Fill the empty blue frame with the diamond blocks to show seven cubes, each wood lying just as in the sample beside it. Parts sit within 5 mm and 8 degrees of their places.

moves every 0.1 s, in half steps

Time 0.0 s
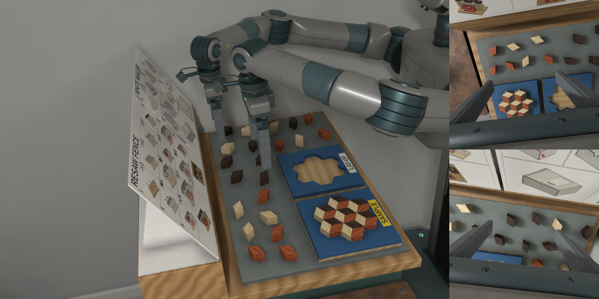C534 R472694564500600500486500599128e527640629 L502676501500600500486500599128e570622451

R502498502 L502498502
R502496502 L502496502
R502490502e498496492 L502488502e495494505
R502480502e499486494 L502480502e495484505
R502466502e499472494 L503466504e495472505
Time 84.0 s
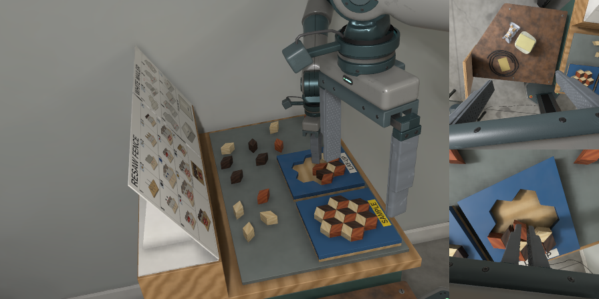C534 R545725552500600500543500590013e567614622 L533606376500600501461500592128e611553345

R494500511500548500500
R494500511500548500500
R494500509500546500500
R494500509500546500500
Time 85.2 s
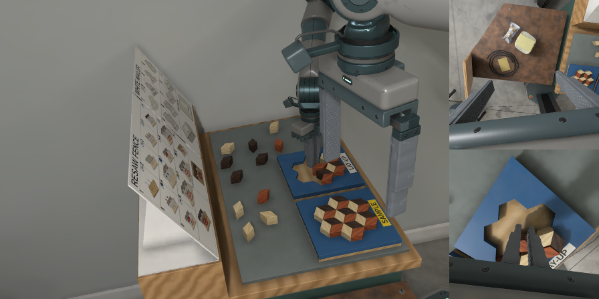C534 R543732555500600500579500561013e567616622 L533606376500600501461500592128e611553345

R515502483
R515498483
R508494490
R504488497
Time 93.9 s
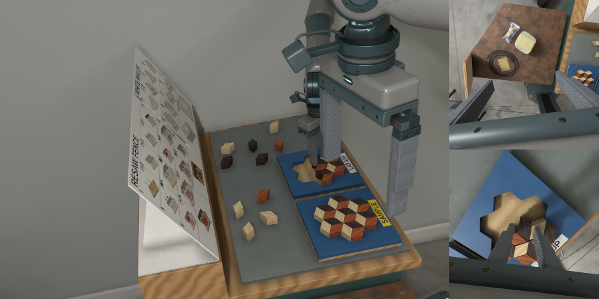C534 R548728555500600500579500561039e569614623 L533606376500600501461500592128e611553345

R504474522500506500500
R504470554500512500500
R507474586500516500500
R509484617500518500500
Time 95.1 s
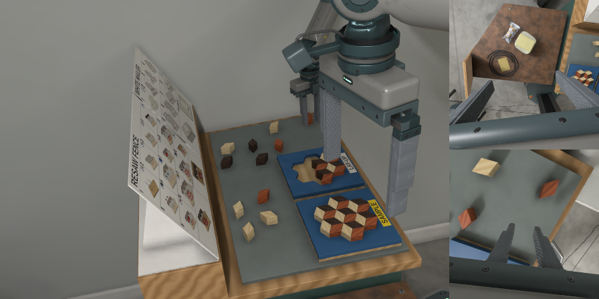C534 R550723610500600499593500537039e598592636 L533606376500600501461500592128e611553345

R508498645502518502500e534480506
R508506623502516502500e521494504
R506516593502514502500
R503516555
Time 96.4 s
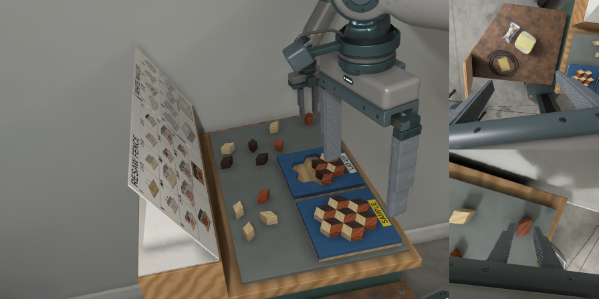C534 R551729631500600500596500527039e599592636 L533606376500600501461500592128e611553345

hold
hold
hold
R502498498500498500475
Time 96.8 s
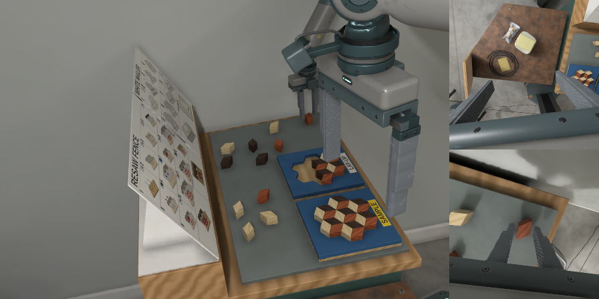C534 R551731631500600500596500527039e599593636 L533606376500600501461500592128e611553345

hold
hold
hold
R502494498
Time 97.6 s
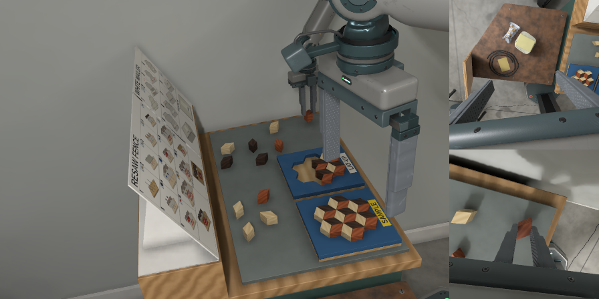C534 R551726630500600500597500523026e602590637 L533606376500600500461500592128e611553345

R498444419500530500500e519486502
R494458387500532500500e500500500
R492474365500534500500e484516499
R490486355500534500500
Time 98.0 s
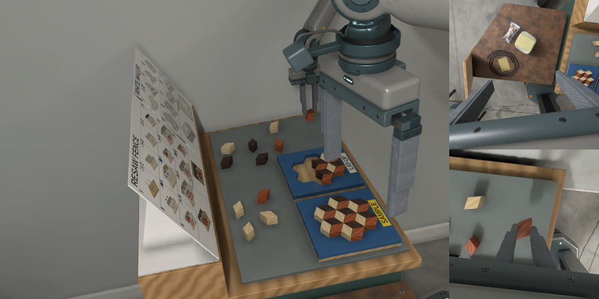C534 R550719615500600500600500507026e603588637 L533606376500600501461500592128e611553345

R492494353500534500500
R492498353498534500500
R494498352498534500500
R492496353498536500500
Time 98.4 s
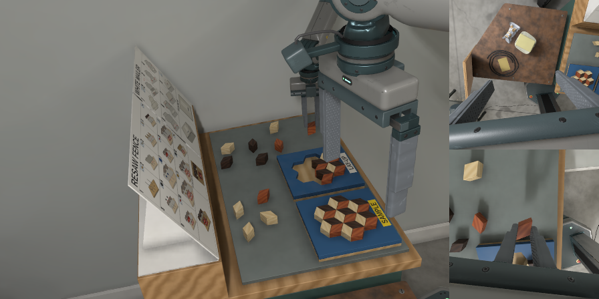C534 R548718592500600500599500488026e595594635 L533607376500600500461500592128e611553345

R492496353500536500500
R492498357500534500500
R495502379500530500500
R496506407498526500500
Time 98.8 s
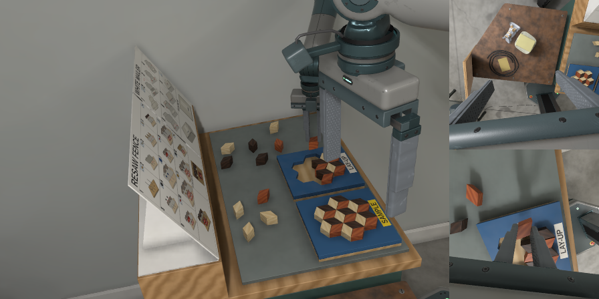C534 R547718570500600500595500470026e581603631 L533606376500600500461500592128e611553345

R499506443498518500500
hold
R504500489
hold
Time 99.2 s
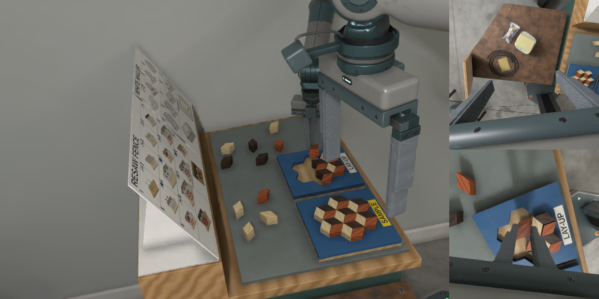C534 R546719563500600500593500463026e577606628 L533606376500600500461500592128e611553345

hold
hold
hold
R502500498
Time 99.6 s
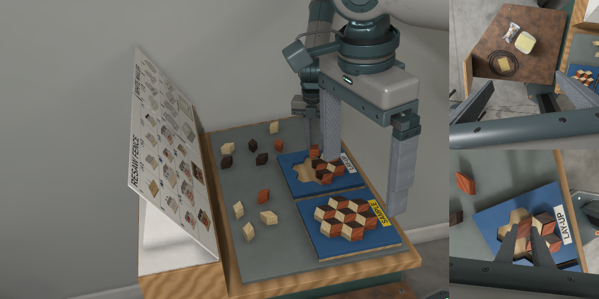C534 R546719563500600499593500463026e577607628 L533606376500600501461500592128e611553345

R503506495500502502500
R507516495
R509528494
R507536496
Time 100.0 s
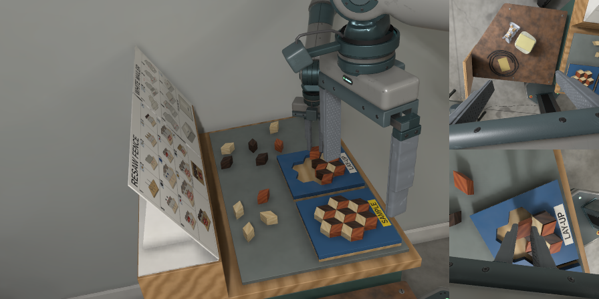C534 R546722562500600500592500462026e575608628 L533606376500600501461500592128e611553345

R506538497
R504528499
R504518499502500500513
hold
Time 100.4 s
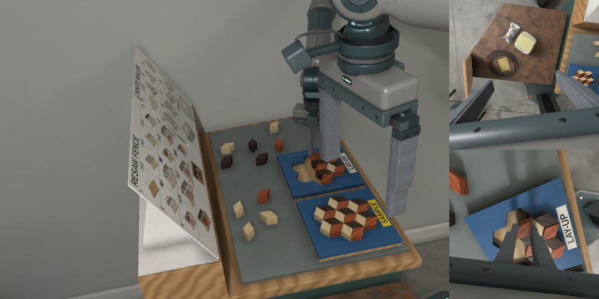C534 R547727562500600500592500462026e573610626 L533606376500600501461500592128e611553345

hold
R504498499500500500500
hold
hold
R497486505500492500500
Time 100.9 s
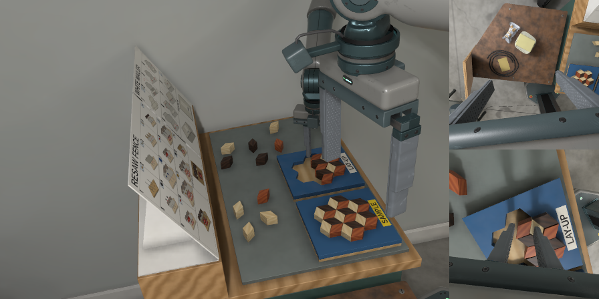C534 R547727562500600500592500462039e573610626 L533606376500600501461500592128e611553345

R484476511500484500500
R459472528500472500500
R434476546500462500500
R410484562500454500500
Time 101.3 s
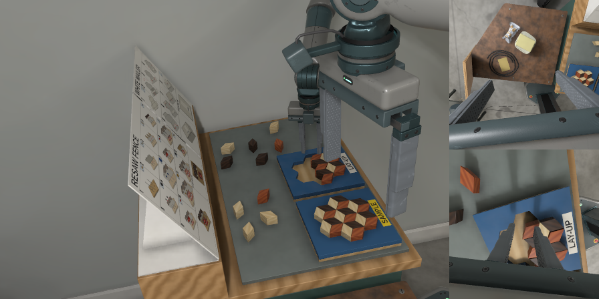C534 R542724566500600500596500474039e575608627 L533606376500600501461500592128e611553345

R396490573500452500500
R389494579500450500500
R385494580500450502500
R385496580500448502500
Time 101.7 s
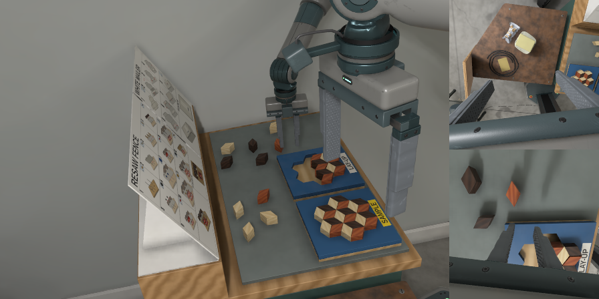C534 R525723578501600500600499500039e574607627 L533606376500600501461500592128e611553345

R385496580500448502500
R386496582500448502500
R389498579500450502500
R407508567500454502500e453518470
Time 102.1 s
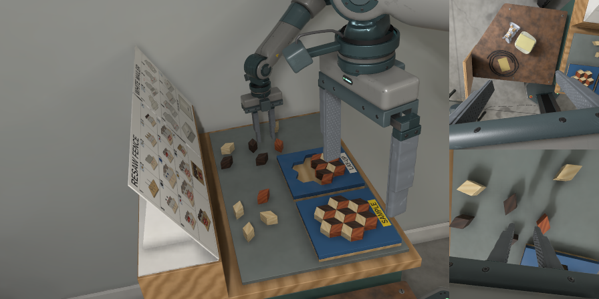C534 R506723591501600499596499528039e570610624 L533606376500600501461500592128e612553345

R428516551500460502500e455520470
R457514531502472502500
hold
hold
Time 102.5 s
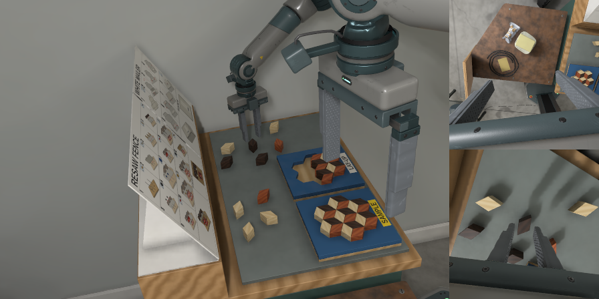C534 R496726597501600500590500544039e565612621 L533606376500600500461500592128e612553345

hold
hold
hold
R502516498
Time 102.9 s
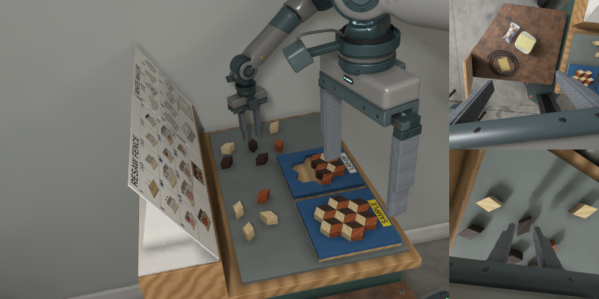C534 R496726597500600500589500545039e565612621 L533606376500600501461500592128e612553345

R504532497
R504534499
R502522500
hold
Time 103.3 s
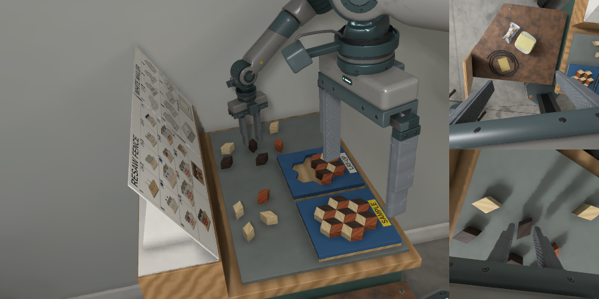C534 R496731597500600500589499545039e563614619 L533606376500600501461500592128e612553345

hold
R504498497
R504498497500498502475
hold
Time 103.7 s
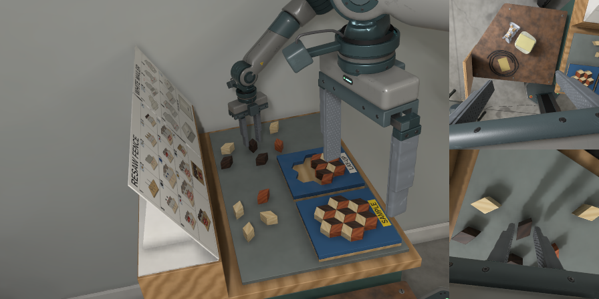C534 R496731597500600500589500545034e563614619 L533606376500600501461500592128e612553345

hold
R502496500500500500500
R502494500
R504476499500496500500
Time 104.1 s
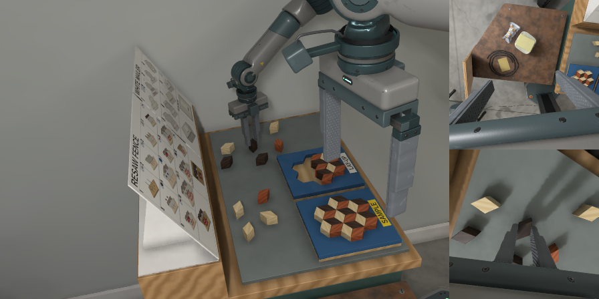C534 R496731597500600500589500546026e563614619 L533606376500600501461500592128e612553345

R506454497500488500500
R515438493500476500500
R528434486500464500500
R546442475500456500500
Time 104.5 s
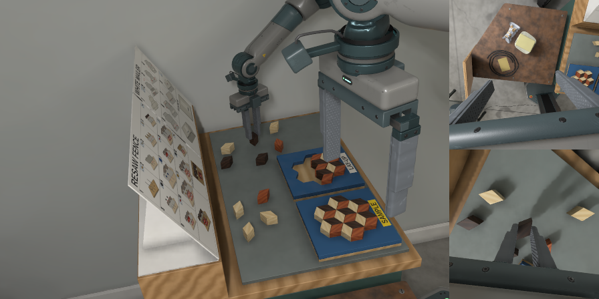C534 R499722596500600500582500557026e566611622 L533606376500600501461500592128e612553345

R562456465500452500500
R574474459500452498500
R579486454500450498500
R581494454500450498500
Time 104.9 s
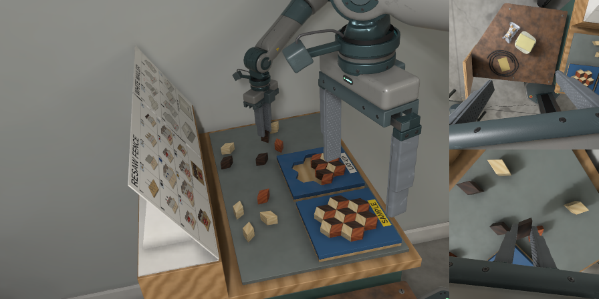C534 R509718590500600501564500577026e573607626 L533606376500600501461500592128e612553345

R581496454500450498500
R581498454498452500500
R581498454498452500500
R583498455498452500500
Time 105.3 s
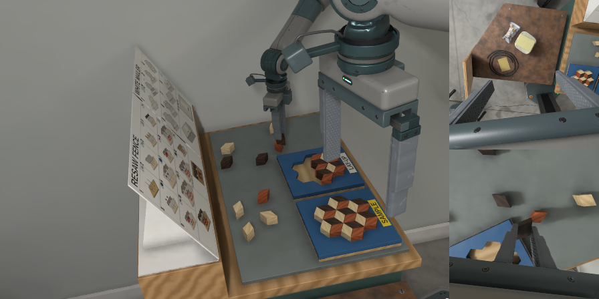C534 R522718583499600500541500591026e577605629 L533606376500600501461500592128e612553345

R583498455500450498500
R581496454500450498500
R581496454500452498500
R581498454500452500500
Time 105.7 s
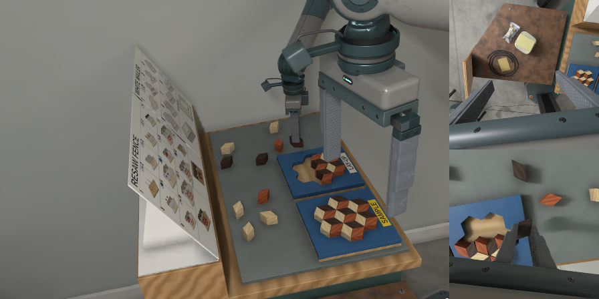C534 R534718576500600500515500599026e580604630 L533606376500600501461500592128e611553345

R577498456500452500500
R566502463500456500500
R551506472500462500500
R533506481500474500500
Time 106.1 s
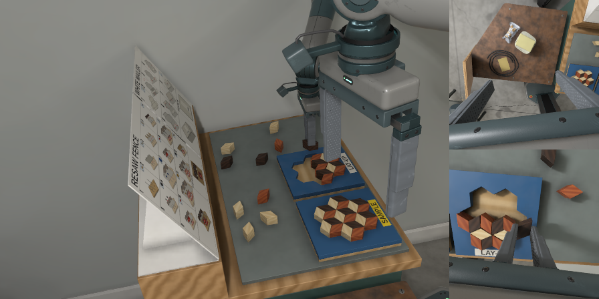C534 R544719570500600500491500600026e581604630 L533606376500600501461500592128e611553345

hold
hold
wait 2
R502500500
R502506500
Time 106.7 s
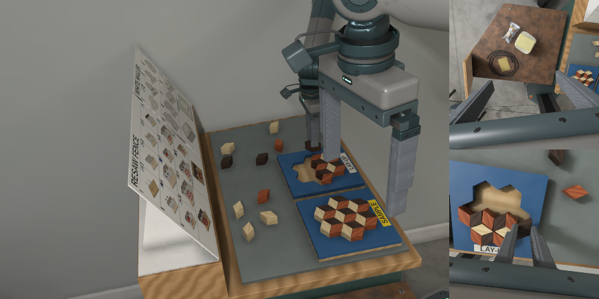C534 R545719569500600500487500599026e581604630 L533606376500600501461500592128e611553345

R504516497
R507528493
R507534493
R506536497
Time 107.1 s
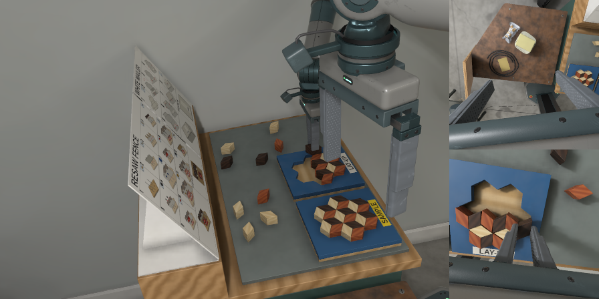C534 R546723569500600500487500599026e579606629 L533606376500600501461500592128e611553345

R504528501
R504518501500500500513
R502508502
hold
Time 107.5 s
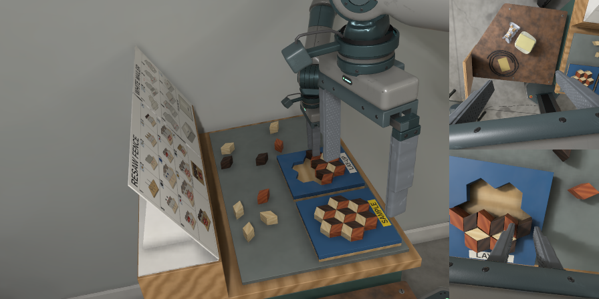C534 R546727569500600500487500599039e577608628 L533606376500600501461500592128e611553345

hold
hold
hold
R498486490
R490474480
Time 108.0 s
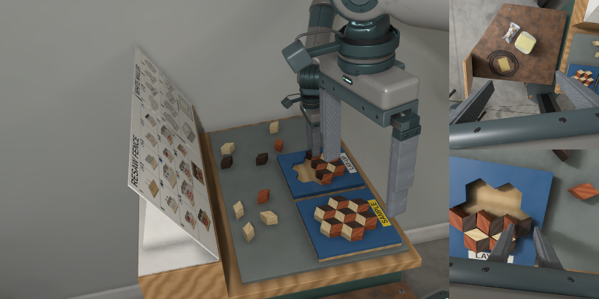C534 R546727569500600500487500599039e577608628 L533606376500600501461500592128e611553345

R472470450
R454476423500502500500
R436484394e412544444
R428492380500504500500e396550427
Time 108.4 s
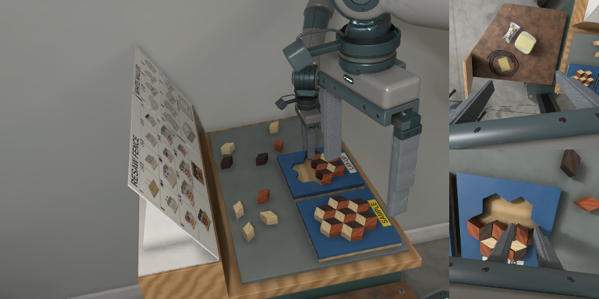C534 R540724559500600500488500599039e570611624 L533606376500600500461500592128e611553345

R420494371e389550414
R419496369500504500500e392548407
R419496367e394546398
R421496367500504502500e399542391
